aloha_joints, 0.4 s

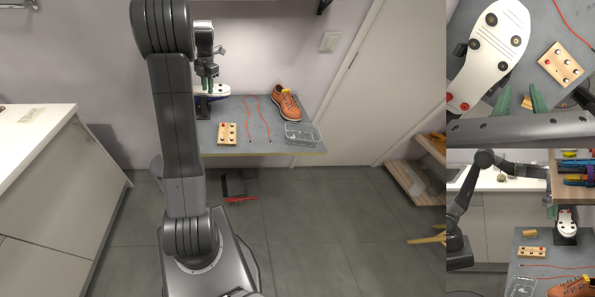R joints 16 40 57 0 83 50, 609 -227 195, 1 0 -100, -92 -40 -1, 31. Torso joints 409. Camera -95 -29 608, 61 -24 -75, -36 -93 0
[0.283, 0.692, 1.000, 0.005, 1.441, 0.874, 0.28, 0.409]

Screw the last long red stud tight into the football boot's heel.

[0.370, 0.641, 1.192, 0.004, 1.303, 0.494, 0.28, 0.409]
